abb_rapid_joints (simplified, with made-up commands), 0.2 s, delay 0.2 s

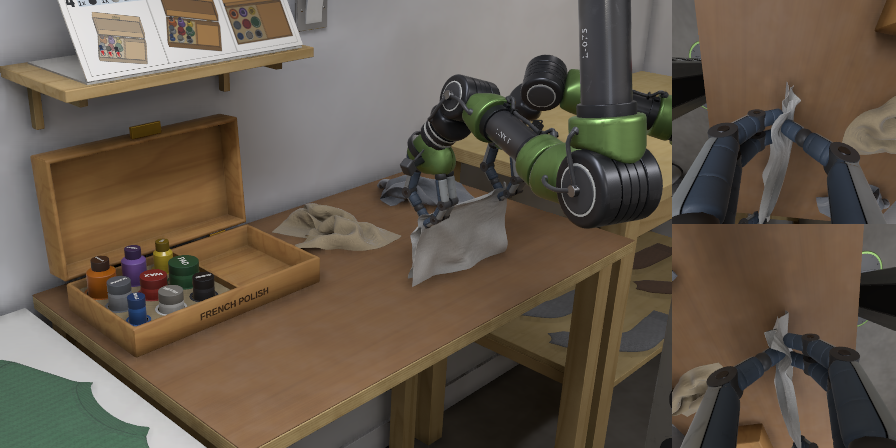R joints -38 -13 116 -26 -72 -139, 383 -43 950, 0 0 -100, -100 4 0, 0, tips 0 -7 142, 12 8 144, -12 9 144. L joints -17 -21 122 -17 -65 -153, 381 161 949, 0 0 -100, 99 14 0, 0, tips 0 5 141, 12 -9 144, -12 -8 144. Torso joints 766. Base. Camera -589 1193 1527, 70 -60 -39, -64 -77 1
T_ROB_R: MoveAbsJ [-37.8,-13.2,116.0,-25.9,-71.7,-138.8], v10, fine, tool0;
T_ROB_R: g_MoveTo 0.0;
T_ROB_R: Set_thumb [0.0,-6.6,141.6];
T_ROB_R: Set_index [11.5,7.7,143.8];
T_ROB_R: Set_middle [-11.5,8.7,144.2];
T_ROB_L: MoveAbsJ [-16.9,-21.4,122.3,-17.2,-64.8,-153.0], v10, fine, tool0;
T_ROB_L: g_MoveTo 0.0;
T_ROB_L: Set_thumb [0.0,5.3,141.4];
T_ROB_L: Set_index [11.5,-8.8,144.5];
T_ROB_L: Set_middle [-11.5,-8.0,144.4];
Set_torso [765.9];
Set_base [0.0,0.0,0.0];

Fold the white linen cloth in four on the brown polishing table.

T_ROB_R: MoveAbsJ [-33.9,-9.1,106.4,-24.7,-65.0,-140.0], v200, fine, tool0;
T_ROB_R: Set_thumb [0.0,13.4,129.6];
T_ROB_R: Set_index [11.5,-8.5,135.9];
T_ROB_R: Set_middle [-11.5,-9.3,135.2];
T_ROB_L: MoveAbsJ [-14.7,-16.3,112.7,-16.7,-59.8,-153.7], v200, fine, tool0;
T_ROB_L: Set_thumb [0.0,-14.0,129.9];
T_ROB_L: Set_index [11.5,9.0,135.6];
T_ROB_L: Set_middle [-11.5,9.7,135.5];
Set_base [0.0,-0.2,0.0];
